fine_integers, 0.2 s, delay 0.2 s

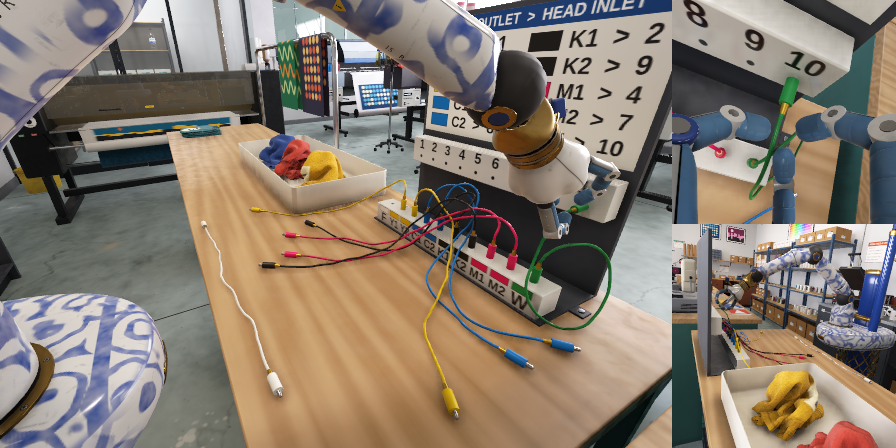R 790 -106 992, 74 -1 -67, -9 -99 -8, 22, tips 0 -20 133, 16 9 132, -16 9 132. Base. Camera 289 -339 1190, 41 80 -44, 88 -47 -3
78990,-10642,99189,-28337,1760,-12532,2242,0,-2004,13278,1644,910,13213,-1639,923,13207,0,0,0

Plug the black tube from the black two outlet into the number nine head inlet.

69384,-8328,100281,-28439,-4746,-11572,2413,0,-1961,13276,1689,915,13247,-1725,986,13301,-27,-7,-2
